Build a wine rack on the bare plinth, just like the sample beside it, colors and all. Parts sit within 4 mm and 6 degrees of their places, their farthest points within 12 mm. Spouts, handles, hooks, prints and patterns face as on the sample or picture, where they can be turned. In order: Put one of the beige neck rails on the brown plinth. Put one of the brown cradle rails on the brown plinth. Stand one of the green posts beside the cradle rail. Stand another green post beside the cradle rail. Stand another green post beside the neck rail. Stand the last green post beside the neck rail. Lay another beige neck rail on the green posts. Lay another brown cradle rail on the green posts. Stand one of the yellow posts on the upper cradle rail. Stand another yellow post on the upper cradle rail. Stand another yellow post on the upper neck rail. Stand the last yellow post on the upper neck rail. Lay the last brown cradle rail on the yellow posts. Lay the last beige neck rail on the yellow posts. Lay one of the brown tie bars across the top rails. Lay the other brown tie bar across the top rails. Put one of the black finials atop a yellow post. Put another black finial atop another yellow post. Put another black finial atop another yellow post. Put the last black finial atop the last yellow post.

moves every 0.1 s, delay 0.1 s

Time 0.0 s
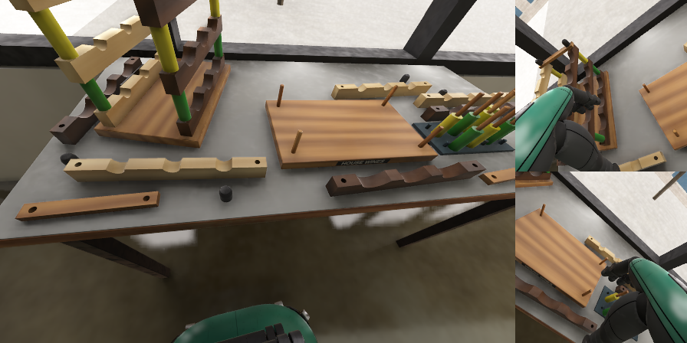C553 R605508298499600500481500598096t515488623i521606624m504606625r487607622l472604602e620502203 L510500317500600500520500402096t515512623i521394624m504394625r487393622l472396602e440480262 E488533

hold
E510494
E535481
E567464
E591451
E596449
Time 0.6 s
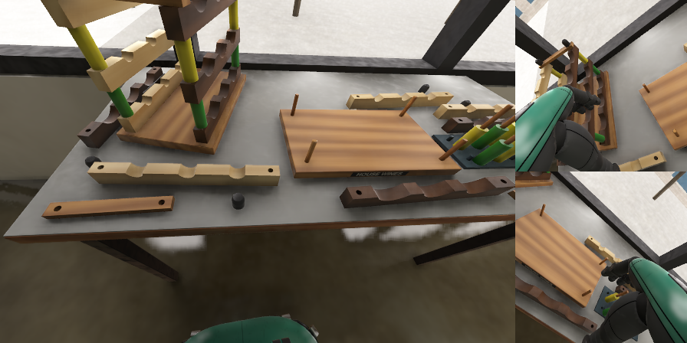C551 R611509287499600500490500600096t515488623i521606624m504606625r487607622l472604602e617503191 L519501315500600500510500400096t515512623i521394624m504394625r487393622l472396602e444481267 E494529

E578458
hold
hold
hold
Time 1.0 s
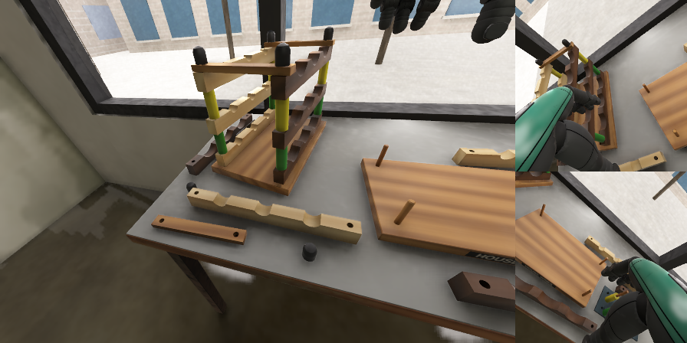C539 R624513248499600500522500597096t515488623i521606624m504606625r487607622l472604602e599506155 L545505303500600500478500402096t515512623i521394624m504394625r487393622l472396602e459485282 E513519

hold
hold
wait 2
E494500
E474501
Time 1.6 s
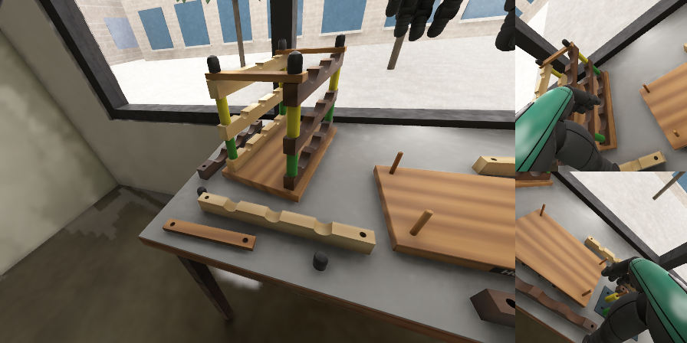C538 R624514245499600500525500597096t515488623i521606624m504606625r487607622l472604602e598507152 L547505302500600500476500403096t515512623i521394624m504394625r487393622l472396602e460486282 E515518

E443502
E408503
E378504
E358505
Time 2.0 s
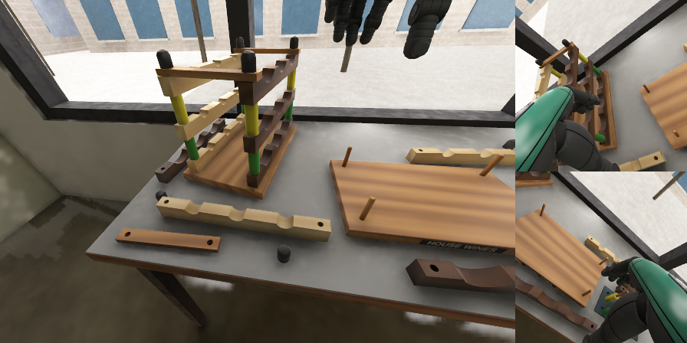C540 R618513271499600500503500600096t515488623i521606624m504606625r487607622l472604602e612506175 L530505310500600500497500400096t515512623i521394624m504394625r487393622l472396602e449485272 E501518

E353505
E362505
E384504
E417503
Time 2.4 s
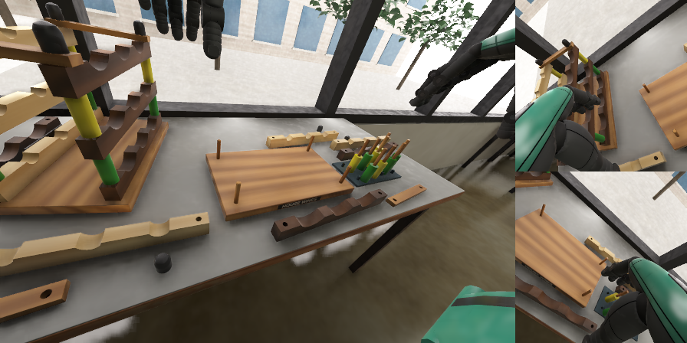C537 R577513326499600499450500587096t515488623i521606624m504606625r487607622l472604602e623507241 L482505312500600500550500414096t515512623i521394624m504394625r487393622l472396602e433485237 E468520

hold
hold
hold
hold
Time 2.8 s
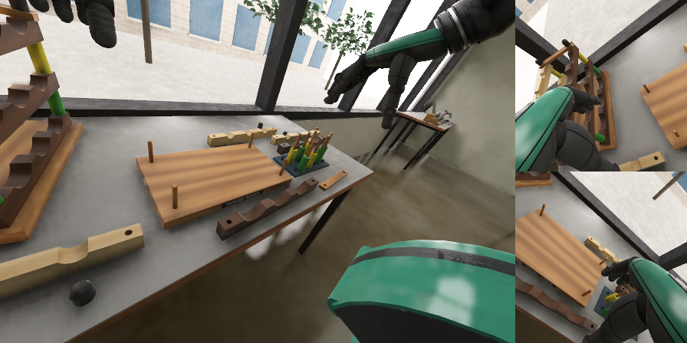C534 R555514339500600499433500574096t515488623i521606624m504606625r487607622l472604602e618507266 L464506306500600500568500426096t515512623i521394624m504394625r487393622l472396602e433486223 E455520

hold
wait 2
L499493499
L497487498500501500500
L486480491500504500500
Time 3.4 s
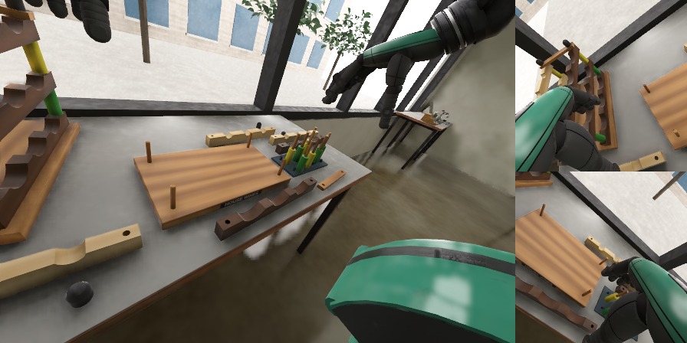C534 R554514340500600499432500574096t515488623i521606624m504606625r487607622l472604602e618507267 L464504306500600500568500427096t515512623i521394624m504394625r487393622l472396602e433486222 E455520

L473479483500507500500
L457484474500508500500
L447493469500508500500e462510463
L442500466500508500500e460515458
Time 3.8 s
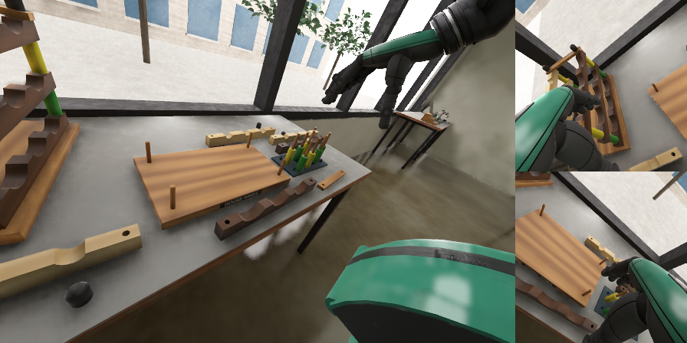C534 R554514340500600499432500574096t515488623i521606624m504606625r487607622l472604602e617507267 L451497298500600500561500421096t515512623i521394624m504394625r487393622l472396602e427486216 E455520

R500499499 L443503466500509500500e463520458
L443504466499510500500e467524460
L443504466499510500500e473524461
L443503466500510500500e478523462
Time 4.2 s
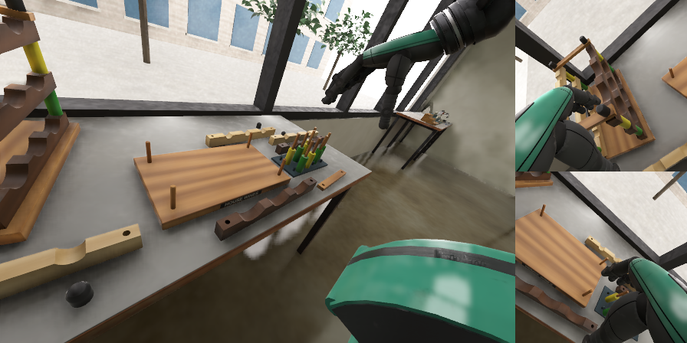C534 R554514340500600499432500573096t515488623i521606624m504606625r487607622l472604602e618507267 L428499285500600499550500413096t515512623i521394624m504394625r487393622l472396602e411494199 E455520

L443504466500509500500e482523464
L443503466500509500500e486522467
L444504467500508500500e490519471
L449504470499507500500
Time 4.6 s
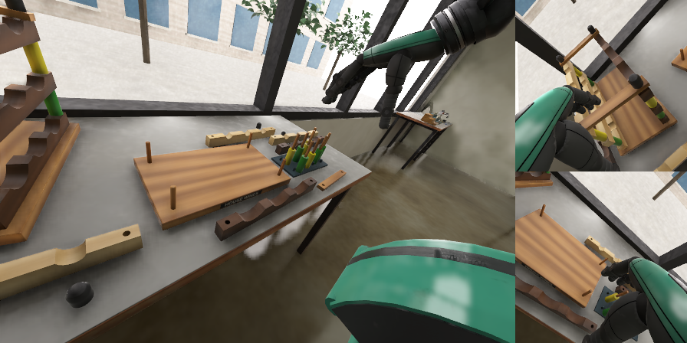C534 R554514340500600499432500574096t515488623i521606624m504606625r487607622l472604602e618507267 L404500271500600500538500407096t515512623i521394624m504394625r487393622l472396602e403503185 E455520

L457503475499506501500
L470502482500504501500
L481501488500502501500
L492500495500501500500
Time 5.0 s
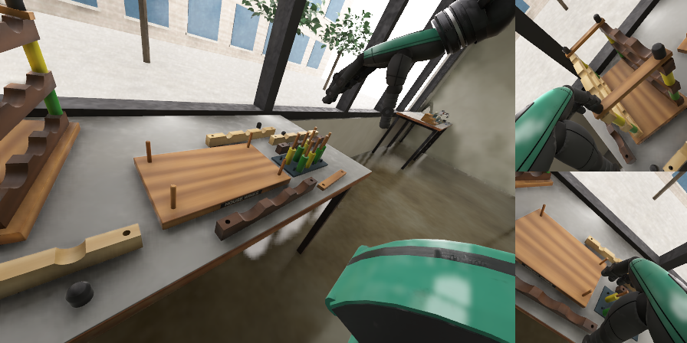C534 R554514340500600499432500574096t515488623i521606624m504606625r487607622l472604602e618507267 L388502262500600500531500405096t515512623i521394624m504394625r487393622l472396602e401509177 E455520

hold
L500500500
hold
hold
hold
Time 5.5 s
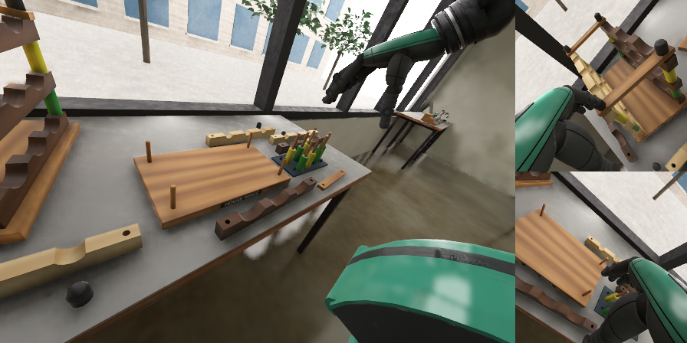C534 R554514340500600499432500574096t515488623i521606624m504606625r487607622l472604602e618507267 L387502261500600499530499405096t515512623i521394624m504394625r487393622l472396602e401510176 E455520

R501496499e502503505 L501495499
R502488498501500501500e506505513 L503486498500500501500e498500510
R503479498e509500518 L503476497501500501500e498498517
R503473499e508491519 L503471498e500493520
R501473499e505485518 L500471499e503487518
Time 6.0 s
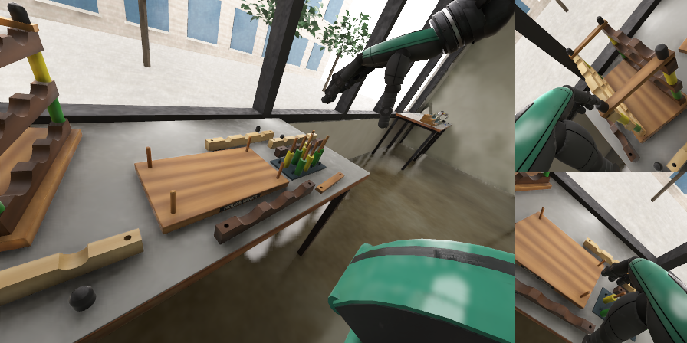C533 R553514341499600500432499573096t515488623i521606624m504606625r487607622l472604602e618513273 L386501262500600500531500405096t515512623i521394624m504394625r487393622l472396602e399514181 E455520

R499476500e503483515 L499477501e504487518
R497482502e503483511 L497484503499500500500e505490515
R497490503499500499500e504484506 L497493503e504496513
R498498502e502492503 L497500502499500500500e502503510
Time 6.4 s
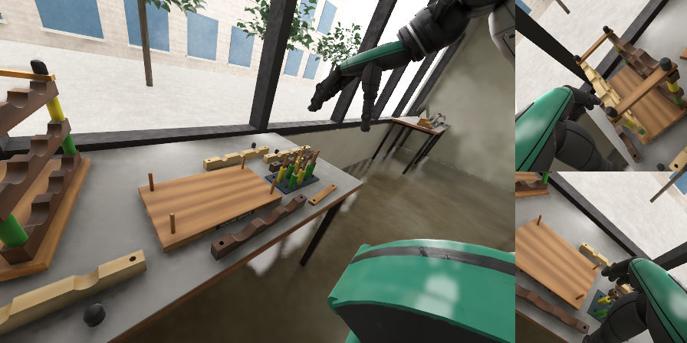C531 R546518348499600500431499572096t515488623i521606624m504606625r487607622l472604602e615520287 L380506266500600500532500405096t515512623i521394624m504394625r487393622l472396602e397523194 E455520

L499503501
hold
hold
hold
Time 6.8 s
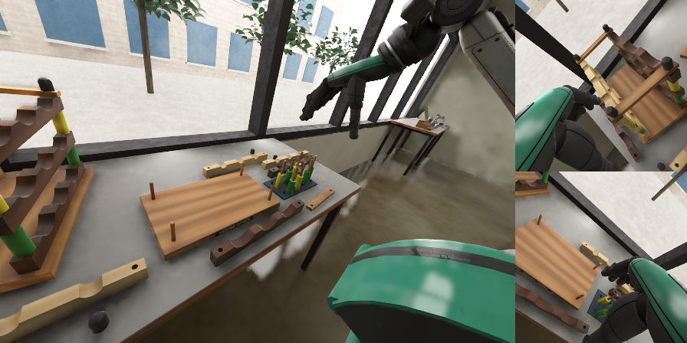C530 R545521349500600499431500572096t515488623i521606624m504606625r487607622l472604602e614522288 L379509268500600499532499405096t515512623i521394624m504394625r487393622l472396602e396527196 E455520

B500498500
B501492499
B502483498
B503473497
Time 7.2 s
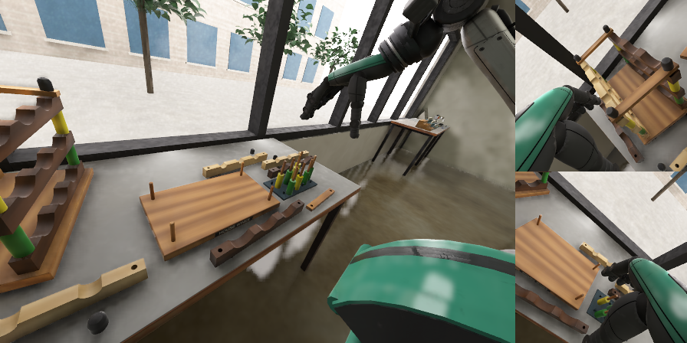C530 R545520349500600500431500572096t515488623i521606624m504606625r487607622l472604602e614522289 L379509267500600499532499405096t515512623i521394624m504394625r487393622l472396602e396527196 E455520

B503463496
B504455495
B505447495
B506442494
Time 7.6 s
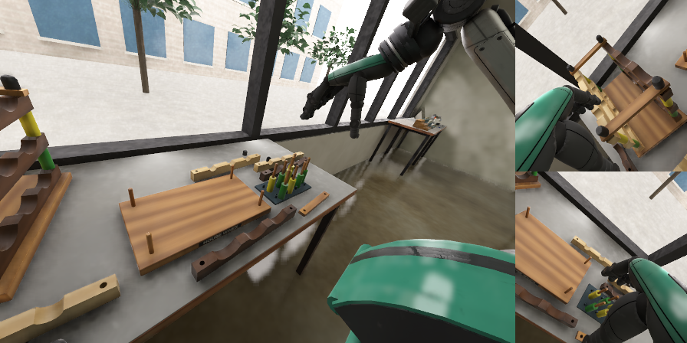C530 R545521349500600500431500572096t515488623i521606624m504606625r487607622l472604602e614522288 L379509267500600499532499405096t515512623i521394624m504394625r487393622l472396602e396527196 E455520

B506437494
B506434493
B506432493
B506432493
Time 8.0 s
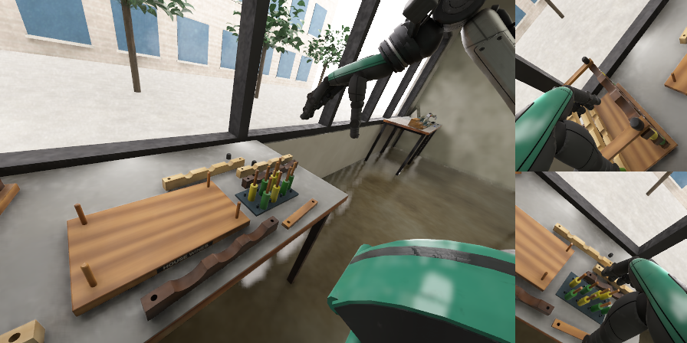C530 R545521349500600499431500572096t515488623i521606624m504606625r487607622l472604602e614522288 L379509267500600499532499405096t515512623i521394624m504394625r487393622l472396602e396527196 E455520

B506433493
B506436493
B506440494
B505446495
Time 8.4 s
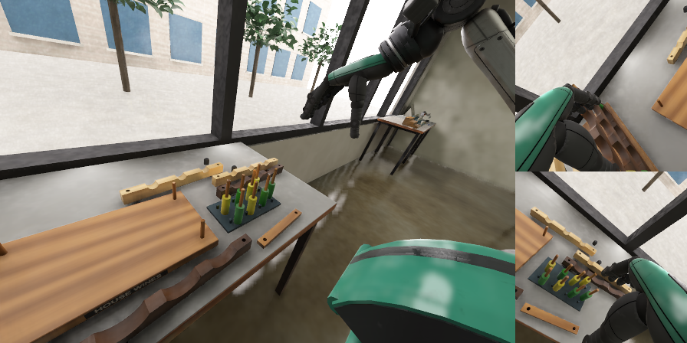C530 R545521349500600499431500572096t515488623i521606624m504606625r487607622l472604602e614522288 L379508268500600499532499405096t515512623i521394624m504394625r487393622l472396602e396527196 E455520

B505453495
B504462495
B503470497
B502480498
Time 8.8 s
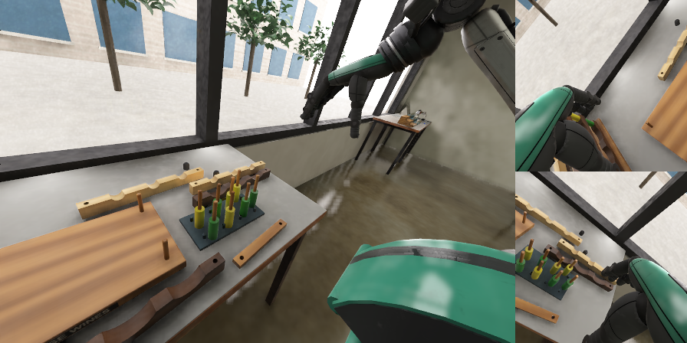C530 R545521349499600499431500572096t515488623i521606624m504606625r487607622l472604602e613522287 L379508268500600499532499405096t515512623i521394624m504394625r487393622l472396602e395527195 E455520

B501490499
hold
hold
hold
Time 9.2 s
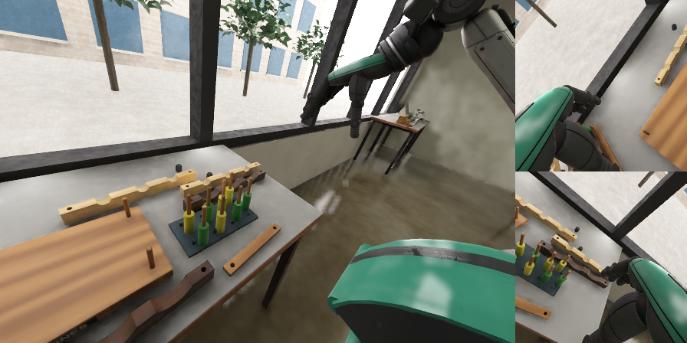C530 R545521349499600499431500572096t515488623i521606624m504606625r487607622l472604602e613522287 L379508268500600499532499405096t515512623i521394624m504394625r487393622l472396602e396527195 E455520

hold
hold
hold
hold
